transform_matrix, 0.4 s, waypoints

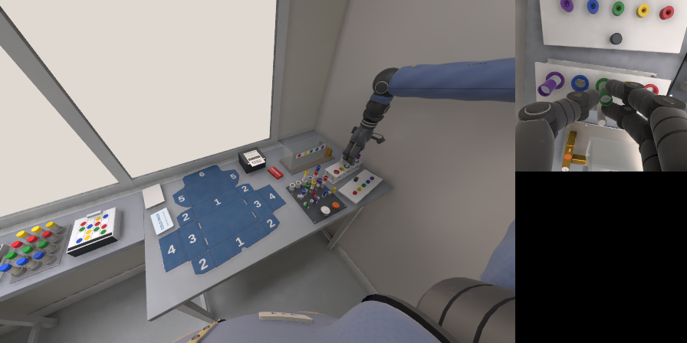R 720 -575 106, -2 3 -100, -48 88 4, 3, tips 0 -12 176, 15 14 178, -15 11 178. Base. Camera 137 -21 668, 70 -10 -71, -14 -99 -1
matrix: -0.877 -0.480 -0.019 0.720 -0.480 0.877 0.031 -0.575 0.002 0.036 -0.999 0.106; gripper: 0.003; thumb: 0.000 -0.012 0.176; index: 0.015 0.014 0.178; middle: -0.015 0.011 0.178
base: 0.000 0.000 0.000

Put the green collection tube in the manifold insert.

matrix: -0.877 -0.480 -0.017 0.721 -0.480 0.877 0.036 -0.573 -0.002 0.039 -0.999 0.098; gripper: 0.000; thumb: 0.000 -0.010 0.176; index: 0.015 0.012 0.177; middle: -0.015 0.009 0.177
